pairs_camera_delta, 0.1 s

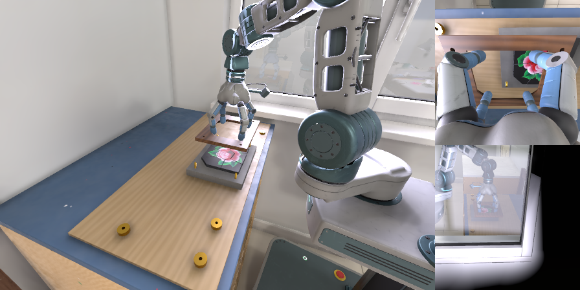R 49 -63 691, -4 85 52, -91 18 -37, 116, tips 0 -68 158, 68 0 158, 0 66 158, -66 0 158. Base. Camera 393, 4 -86 -51

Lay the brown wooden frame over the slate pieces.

position x=-13 y=+34 z=-47 rotation rx=-0.2 ry=-0.3 rz=-0.2 grip=+25 thumb thumb_x=+0 thumb_y=-7 thumb_z=-1 index index_x=+7 index_y=+0 index_z=-1 middle middle_x=+0 middle_y=+18 middle_z=-3 ring ring_x=-18 ring_y=+0 ring_z=-3 | base forward=+0 left=+0 turn_left=+0.0
